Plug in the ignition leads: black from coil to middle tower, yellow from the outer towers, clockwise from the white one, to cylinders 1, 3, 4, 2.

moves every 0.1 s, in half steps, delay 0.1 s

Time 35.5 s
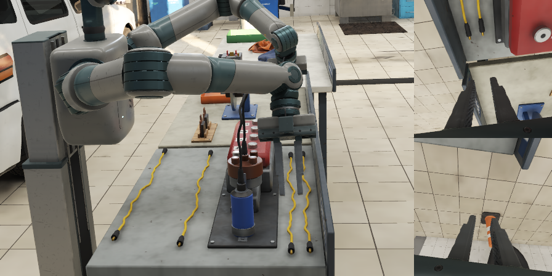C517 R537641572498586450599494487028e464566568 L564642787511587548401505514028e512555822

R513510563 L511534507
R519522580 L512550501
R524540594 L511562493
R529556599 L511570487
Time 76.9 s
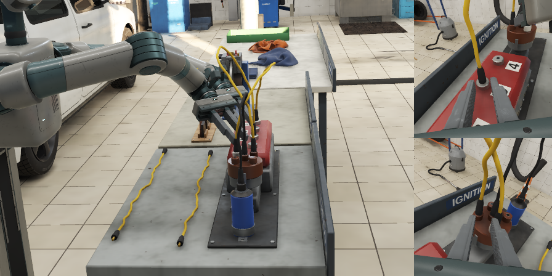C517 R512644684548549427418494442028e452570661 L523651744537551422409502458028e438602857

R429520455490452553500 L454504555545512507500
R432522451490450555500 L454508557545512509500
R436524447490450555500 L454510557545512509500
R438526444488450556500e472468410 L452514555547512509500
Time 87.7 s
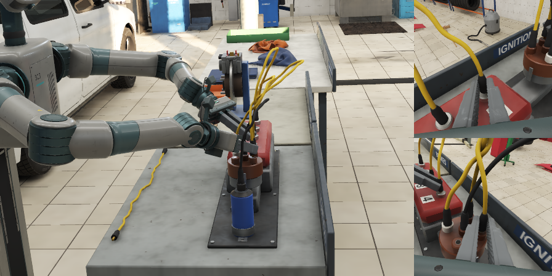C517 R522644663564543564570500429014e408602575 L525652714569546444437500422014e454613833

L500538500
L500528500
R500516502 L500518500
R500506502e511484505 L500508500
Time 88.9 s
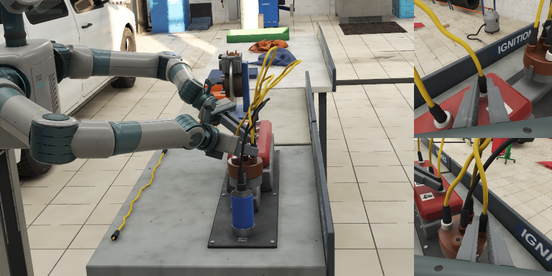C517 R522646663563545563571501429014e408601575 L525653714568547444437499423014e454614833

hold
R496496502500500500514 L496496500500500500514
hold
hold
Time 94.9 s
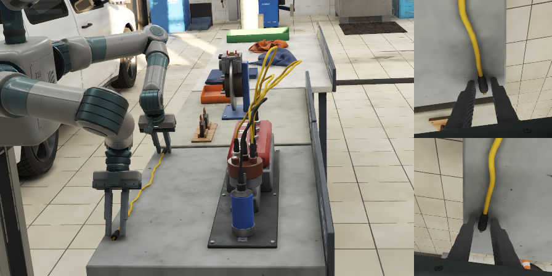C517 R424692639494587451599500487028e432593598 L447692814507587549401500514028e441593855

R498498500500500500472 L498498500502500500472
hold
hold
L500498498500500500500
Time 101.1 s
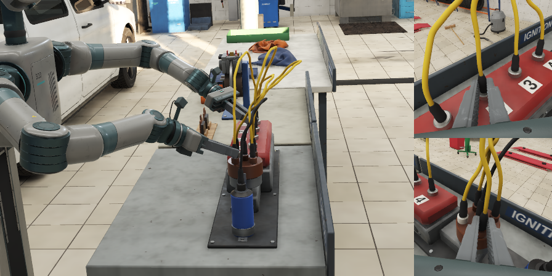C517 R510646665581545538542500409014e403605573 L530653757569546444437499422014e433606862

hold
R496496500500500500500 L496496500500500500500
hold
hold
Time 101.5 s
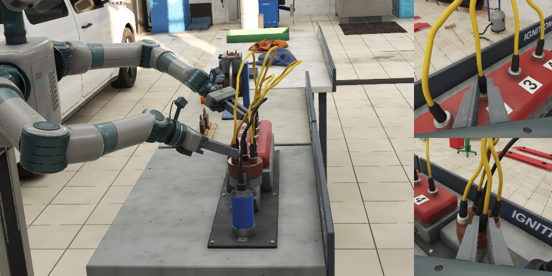C517 R510646665581545537542500409014e403604573 L530653757569546444437499422014e433606862

hold
R496496500502500498520 L496496500500500498520
hold
R496498498
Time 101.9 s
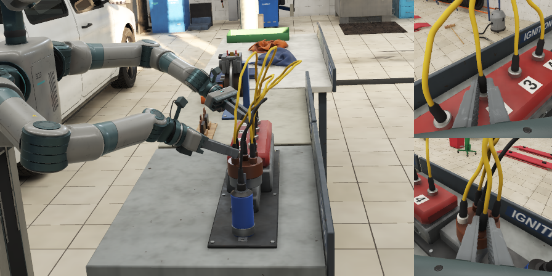C517 R510645665581545538542500409033e403604573 L530652757569545444437500423034e433606862

R498502498500500500500
R498502498 L498502500
R485496494 L487496509
R466488486 L470486523
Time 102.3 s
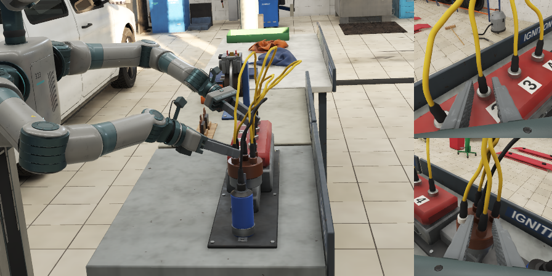C517 R510646665581545538542500409034e403605572 L530652757569545444437500423034e433606862

R437470475 L444468542
R412456465 L424454556498500500500
R397444459e413462457 L410444564
R393440455 L407440568
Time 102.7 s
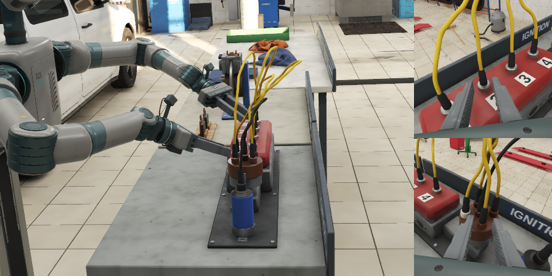C517 R501642661581545538542500409034e395603568 L523649763569545444437500422034e426604868

R393442455 L407440568e404452561
R395444457 L409444566
R408452464 L419452555
R429462473 L436462543
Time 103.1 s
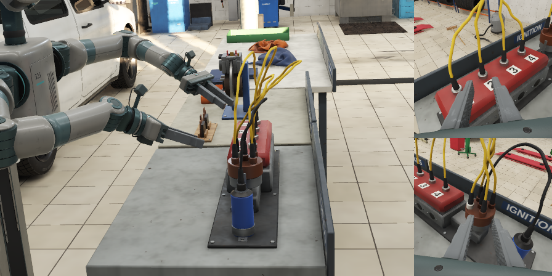C517 R483632653581545537542500409034e377597561 L508639775569545444437499422034e409597879

R458476484 L463478526
R481490494 L483490512
hold
hold
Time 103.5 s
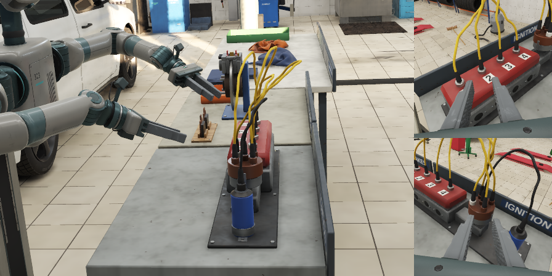C517 R474627650581545538542500409034e367594558 L499634780569545444437499422034e399595883

hold
hold
hold
hold
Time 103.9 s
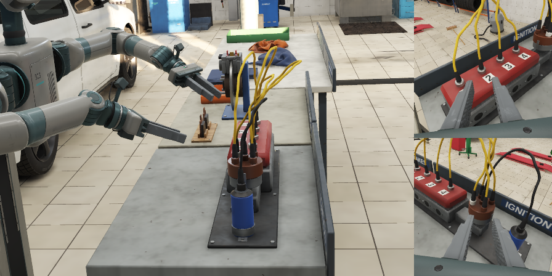C517 R474628650581545538542500409034e367594558 L499634780569545443437499422034e399595883

hold
hold
hold
hold
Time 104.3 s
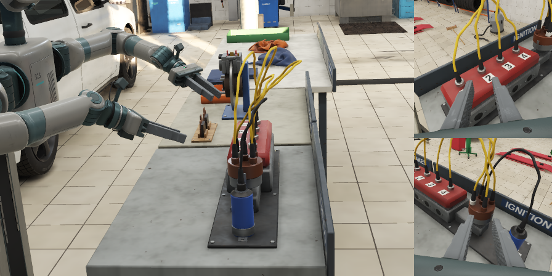C517 R474628650581545538542500409034e367594558 L499634780569545443437499422034e399595883

hold
hold
hold
hold
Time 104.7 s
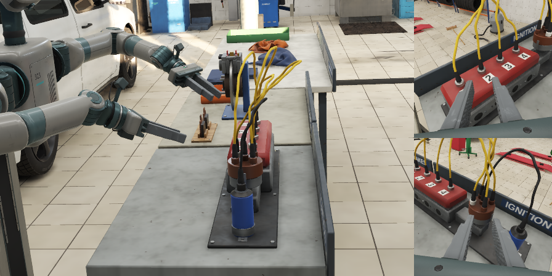C517 R474628650581545538542500409034e367594558 L499634780569545443437499422034e399595883

done
